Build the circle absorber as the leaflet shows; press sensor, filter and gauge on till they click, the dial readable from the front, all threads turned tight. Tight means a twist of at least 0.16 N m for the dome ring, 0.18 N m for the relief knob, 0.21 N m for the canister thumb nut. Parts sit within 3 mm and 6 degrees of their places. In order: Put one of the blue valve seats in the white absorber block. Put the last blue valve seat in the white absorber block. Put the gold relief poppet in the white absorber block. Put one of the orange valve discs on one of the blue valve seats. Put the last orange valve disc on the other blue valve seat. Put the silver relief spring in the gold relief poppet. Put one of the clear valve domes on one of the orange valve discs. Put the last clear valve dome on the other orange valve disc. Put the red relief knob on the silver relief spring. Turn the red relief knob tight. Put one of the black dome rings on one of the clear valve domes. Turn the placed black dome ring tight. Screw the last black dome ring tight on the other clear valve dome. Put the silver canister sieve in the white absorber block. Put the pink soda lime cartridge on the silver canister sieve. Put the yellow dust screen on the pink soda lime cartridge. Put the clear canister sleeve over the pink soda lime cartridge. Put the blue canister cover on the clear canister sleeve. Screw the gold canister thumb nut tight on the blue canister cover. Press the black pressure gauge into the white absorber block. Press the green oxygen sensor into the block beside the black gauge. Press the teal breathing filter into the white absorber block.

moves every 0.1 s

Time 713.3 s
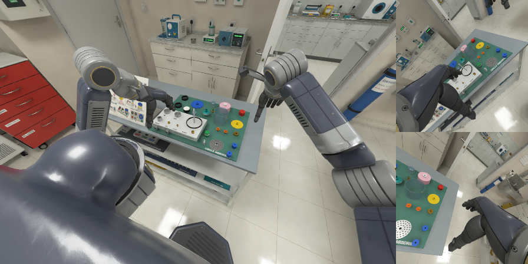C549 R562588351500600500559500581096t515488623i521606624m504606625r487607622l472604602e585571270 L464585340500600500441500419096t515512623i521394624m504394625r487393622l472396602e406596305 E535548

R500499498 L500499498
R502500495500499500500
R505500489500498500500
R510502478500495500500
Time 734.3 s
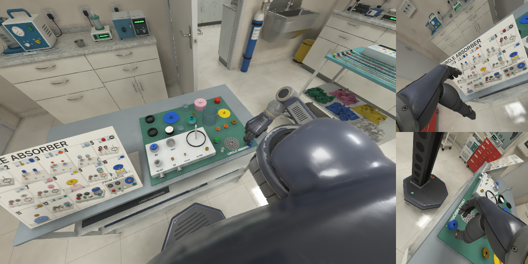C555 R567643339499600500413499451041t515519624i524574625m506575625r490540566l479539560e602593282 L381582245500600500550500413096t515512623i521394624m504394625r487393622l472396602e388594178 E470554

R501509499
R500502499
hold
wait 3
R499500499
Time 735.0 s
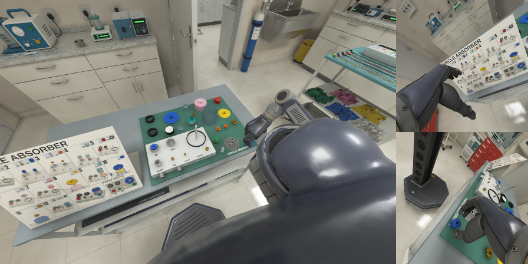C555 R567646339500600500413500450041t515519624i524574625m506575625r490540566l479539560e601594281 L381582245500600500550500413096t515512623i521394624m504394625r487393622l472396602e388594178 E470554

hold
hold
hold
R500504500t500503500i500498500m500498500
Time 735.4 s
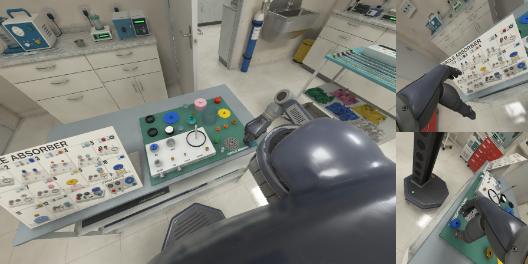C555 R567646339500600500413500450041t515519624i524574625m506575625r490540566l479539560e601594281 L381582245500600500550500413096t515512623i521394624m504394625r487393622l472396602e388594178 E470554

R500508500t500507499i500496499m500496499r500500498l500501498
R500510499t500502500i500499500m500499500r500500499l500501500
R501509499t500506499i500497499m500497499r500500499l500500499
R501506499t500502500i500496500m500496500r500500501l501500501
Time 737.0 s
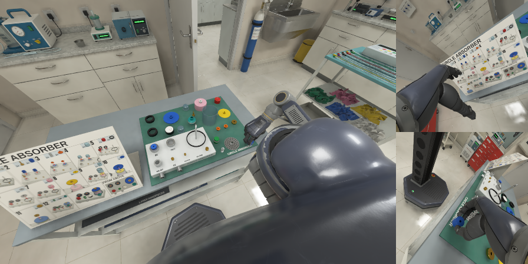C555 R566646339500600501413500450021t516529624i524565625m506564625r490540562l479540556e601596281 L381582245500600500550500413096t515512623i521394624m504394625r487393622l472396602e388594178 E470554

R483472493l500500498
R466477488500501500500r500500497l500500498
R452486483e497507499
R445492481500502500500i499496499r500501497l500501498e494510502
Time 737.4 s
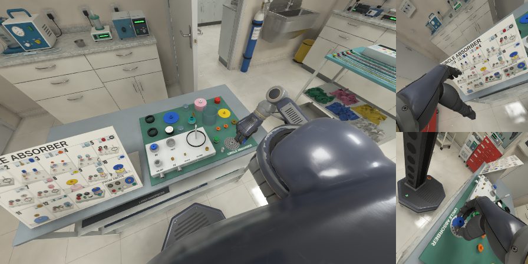C555 R550638333501600501413501451021t515528624i524564625m506563625r490540559l479540554e601595281 L381582245500600500550500413096t515512623i521394624m504394625r487393622l472396602e388594178 E470554

R443494480e492512506
R442495483500502501500e490511513
R441495486500502501500i499495499r499501498l500501498e487510520
R440495490500502501500e483509528
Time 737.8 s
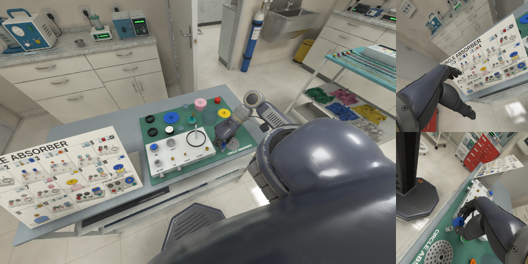C555 R527636327501600501411501454021t515528624i524564625m506563625r490541557l478541552e597599286 L381582245500600500550500413096t515512623i521394624m504394625r487393622l472396602e388594178 E470554

R440495494500502501500e479507535
R440495498500502501500r500502499e475505540
R440495502500502500500e470502544
R441495508500502500500e464498546
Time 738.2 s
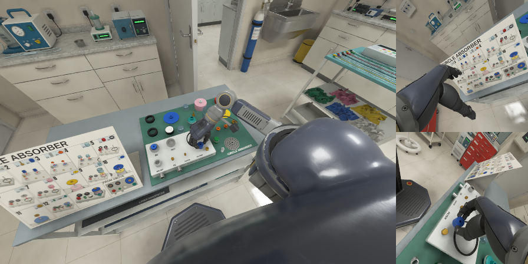C555 R497634327501600500410501456021t515528624i524564625m506563625r490543556l478541551e586601304 L381582245500600500550500413096t515512623i521394624m504394625r487393622l472396602e388594178 E470554

R441495512501502501500e460495544
R441495514501502501500e457493541
R444496514500502501500e455491536
R451499513500502501500
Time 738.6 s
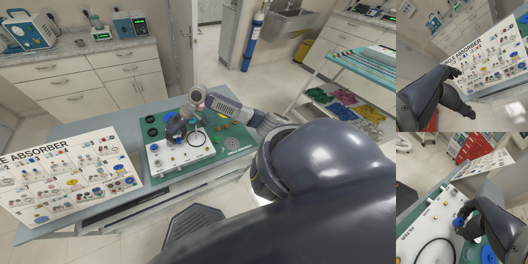C555 R472632332501600499409500458021t515528624i524564625m506563625r490543556l478541551e568598322 L381582245500600500550500413096t515512623i521394624m504394625r487393622l472396602e388594178 E470554

R462502511
R478506507
R492509503
R499508501
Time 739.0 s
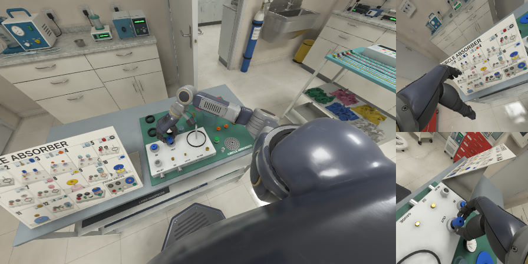C555 R463635334501600500409500459021t515528624i524564625m506563625r490543556l478541551e558598327 L381583245500600500550500413096t515512623i521394624m504394625r487393622l472396602e389594178 E470554

R501504501
hold
hold
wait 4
R502499500
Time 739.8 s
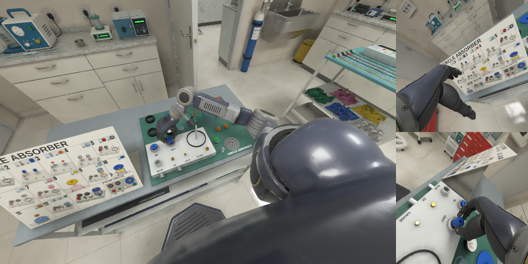C555 R463636335500600500409500459021t515528624i524564625m506563625r490543556l478541551e558598327 L381582245500600500550500413096t515512623i521394624m504394625r487393622l472396602e389594178 E470554

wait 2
R501500499
hold
R501501499
R501502499500501500500
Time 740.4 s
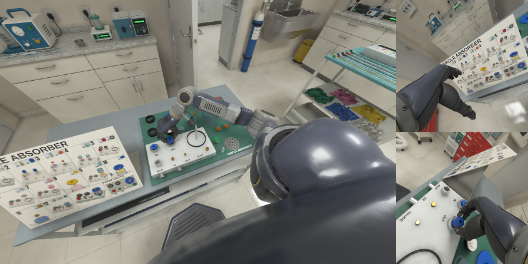C555 R464636335500600500409500459021t515528624i524564625m506563625r490543556l478541551e558599326 L381582245500600500550500413096t515512623i521394624m504394625r487393622l472396602e389594178 E470554

R501503499
R501504499
R501504500
R501503500
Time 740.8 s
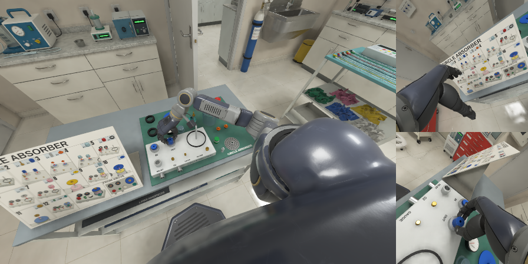C555 R464638335500600500408500460021t515528624i524564625m506563625r490543556l478541551e558600326 L381582245500600500550500413096t515512623i521394624m504394625r487393622l472396602e389594178 E470554

R501502499
hold
hold
R501499499
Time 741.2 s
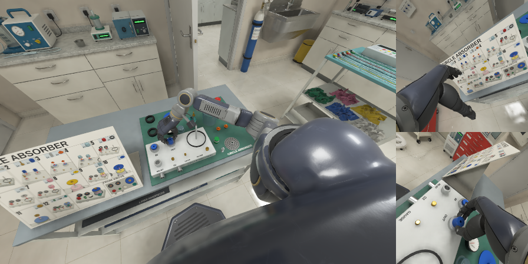C555 R464638335500600500408500460021t515528624i524564625m506563625r490543556l478541551e558600326 L381582245500600500550500413096t515512623i521394624m504394625r487393622l472396602e389594178 E470554

R501497499
R501496499
R501496499
R501497499
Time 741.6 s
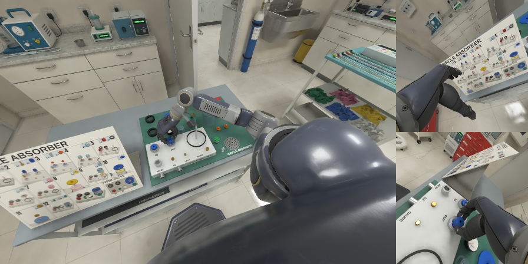C555 R464637335500600500408500460021t515528624i524564625m506563625r490543556l478541551e558599326 L381582245500600500550500413096t515512623i521394624m504394625r487393622l472396602e388594178 E470554

hold
hold
hold
R501501500
R501503500501499501500
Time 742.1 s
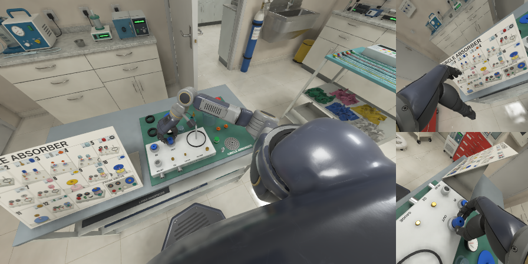C555 R464636335500600500408500460021t515528624i524564625m506563625r490543556l478541551e558599326 L381582245500600500550500413096t515512623i521394624m504394625r487393622l472396602e388594178 E470554

R501504500
R501503500500500500500t501511497m500495499
R501502500
hold
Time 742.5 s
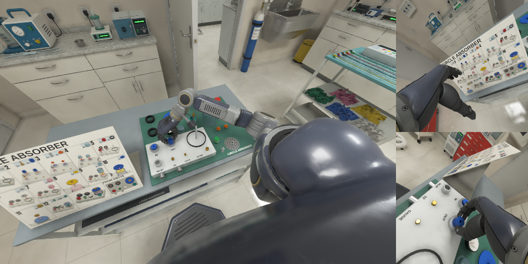C555 R464638335500600500409500460021t515529624i524564625m506564626r490543556l478541551e558600325 L381582245500600500550500413096t515512623i521394624m504394625r487393622l472396602e388594178 E470554

hold
hold
R501502499
R501504499
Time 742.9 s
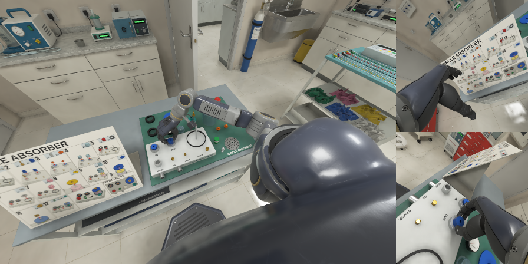C555 R464639335500600500409500459021t515529624i524565625m506564626r490543556l478541551e558600325 L381582245500600500550500413096t515512623i521394624m504394625r487393622l472396602e389594178 E470554

R501503499
hold
R501500500
hold
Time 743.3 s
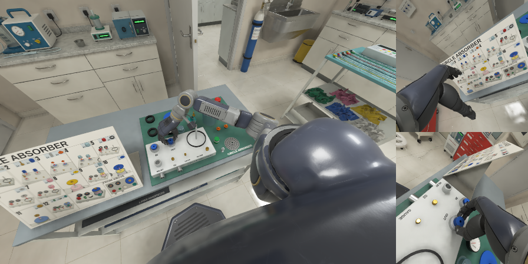C555 R464640335500600501409500459021t515529624i524565625m506564626r490543556l478541551e558601325 L381582245500600500550500413096t515512623i521394624m504394625r487393622l472396602e389594178 E470554

Rt501508498i499496499m500496498
R500500499t500503500i500499500m500498500
R500501499t500499500i500501500m500501500
Rt500498500i500502500m500502500
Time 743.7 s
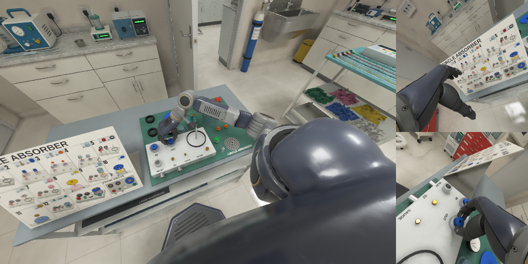C555 R463640335500600500409500459022t515527625i524565626m506564626r490543556l478541551e558601325 L381582245500600500550500413096t515512623i521394624m504394625r487393622l472396602e389594178 E470554

R501499499t500497500i500503500m500504500e501497502
R501496499t500496500i500504500m500505500
R501492500t500495500i500506500m500508500r500498504l500500503
R501491500m500505499l500499503
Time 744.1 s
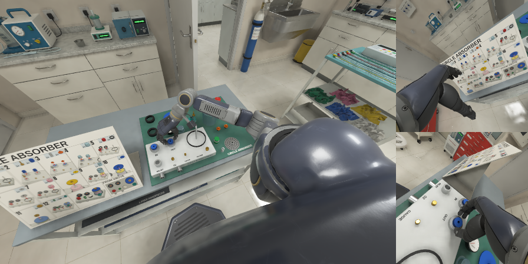C555 R463638335500600500409500460034t515522624i524571626m506572626r490542558l478541552e558599326 L381582245500600500550500413096t515512623i521394624m504394625r487393622l472396602e388594178 E470554

R501492499r500498507l501498506
R501495499r500500504l500499504
Rr500500504l500500503
R501499500l500500502
Rr500500502
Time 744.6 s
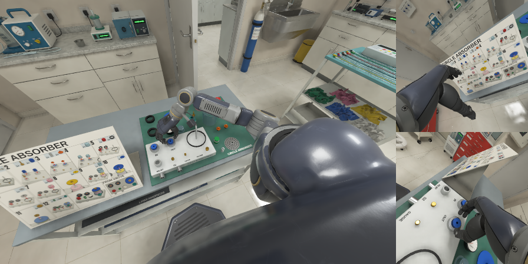C555 R463636335500600500409500459037t515521624i524573626m506573625r490541564l478540558e558599326 L381582245500600500550500413096t515512623i521394624m504394625r487393622l472396602e388594178 E470554

hold
Rt500496501i499505501m500496498l501500501
Rt500486502i497516502m499483487
Rt500476500i495526500m499472467r500499501
Rt500473498i494525497m500478459l500499501
